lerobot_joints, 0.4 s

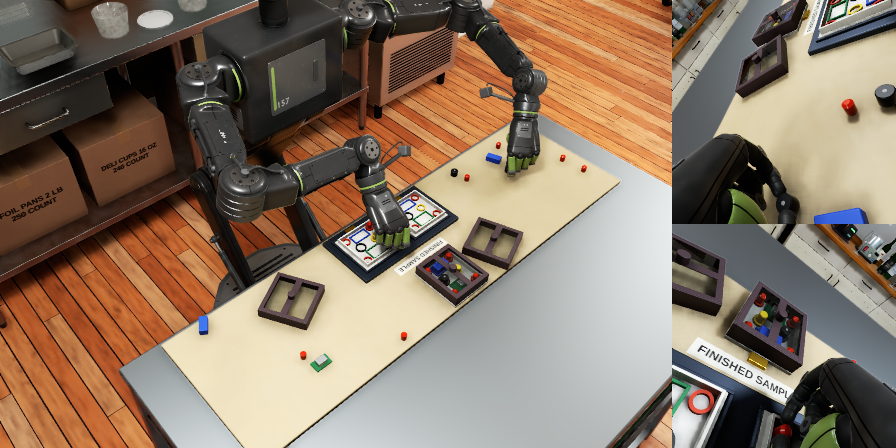R joints 86 23 -99 113 -137 89 -78, 470 -36 35, 4 -1 -100, 99 -15 4, 4, tips 17 32 107, 19 57 108, 6 44 68, -10 42 60, -22 41 54. L joints 66 76 -77 92 109 -51 -44, 472 375 16, 0 0 -100, -65 76 0, 5, tips 18 -32 107, 18 -60 108, 6 -45 64, -10 -41 58, -22 -41 53. Torso joints 440. Base. Camera 1146 -780 1122, -53 45 -72, 65 76 0
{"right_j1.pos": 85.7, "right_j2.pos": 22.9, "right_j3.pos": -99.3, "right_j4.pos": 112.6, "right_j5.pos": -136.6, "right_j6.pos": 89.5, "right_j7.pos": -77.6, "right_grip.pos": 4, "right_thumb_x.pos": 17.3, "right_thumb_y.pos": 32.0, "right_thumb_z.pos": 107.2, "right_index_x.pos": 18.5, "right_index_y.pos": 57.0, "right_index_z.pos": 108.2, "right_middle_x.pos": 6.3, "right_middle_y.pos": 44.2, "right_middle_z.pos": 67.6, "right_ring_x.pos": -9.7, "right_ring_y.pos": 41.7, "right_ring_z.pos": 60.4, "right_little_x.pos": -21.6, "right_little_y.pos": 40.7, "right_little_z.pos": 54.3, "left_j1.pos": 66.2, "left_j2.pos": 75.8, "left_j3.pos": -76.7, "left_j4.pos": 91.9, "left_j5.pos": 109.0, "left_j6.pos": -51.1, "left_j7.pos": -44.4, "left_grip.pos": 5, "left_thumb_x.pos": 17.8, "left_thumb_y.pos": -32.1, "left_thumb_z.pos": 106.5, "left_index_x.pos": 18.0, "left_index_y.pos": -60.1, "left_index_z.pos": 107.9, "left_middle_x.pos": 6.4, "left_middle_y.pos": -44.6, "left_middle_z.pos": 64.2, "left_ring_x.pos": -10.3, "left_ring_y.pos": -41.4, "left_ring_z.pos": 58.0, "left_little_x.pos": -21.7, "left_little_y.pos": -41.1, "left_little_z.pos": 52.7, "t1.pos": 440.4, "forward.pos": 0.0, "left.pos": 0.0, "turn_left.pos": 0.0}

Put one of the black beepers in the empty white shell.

{"right_j1.pos": 86.4, "right_j2.pos": 23.5, "right_j3.pos": -98.3, "right_j4.pos": 112.7, "right_j5.pos": -134.5, "right_j6.pos": 89.4, "right_j7.pos": -78.6, "right_grip.pos": 9, "right_thumb_x.pos": 17.3, "right_thumb_y.pos": 30.0, "right_thumb_z.pos": 107.2, "right_index_x.pos": 18.0, "right_index_y.pos": 63.1, "right_index_z.pos": 107.7, "right_middle_x.pos": 6.3, "right_middle_y.pos": 44.2, "right_middle_z.pos": 68.7, "right_ring_x.pos": -9.7, "right_ring_y.pos": 41.7, "right_ring_z.pos": 61.5, "right_little_x.pos": -21.4, "right_little_y.pos": 40.7, "right_little_z.pos": 55.3, "left_j1.pos": 66.2, "left_j2.pos": 75.8, "left_j3.pos": -76.7, "left_j4.pos": 91.9, "left_j5.pos": 109.0, "left_j6.pos": -51.0, "left_j7.pos": -44.4, "left_grip.pos": 0, "left_thumb_x.pos": 18.2, "left_thumb_y.pos": -35.5, "left_thumb_z.pos": 104.6, "left_index_x.pos": 19.4, "left_index_y.pos": -55.7, "left_index_z.pos": 106.0, "left_middle_x.pos": 6.4, "left_middle_y.pos": -44.6, "left_middle_z.pos": 64.1, "left_ring_x.pos": -10.4, "left_ring_y.pos": -41.6, "left_ring_z.pos": 57.9, "left_little_x.pos": -21.3, "left_little_y.pos": -41.1, "left_little_z.pos": 52.5, "t1.pos": 440.4, "forward.pos": -0.1, "left.pos": -0.1, "turn_left.pos": 0.0}
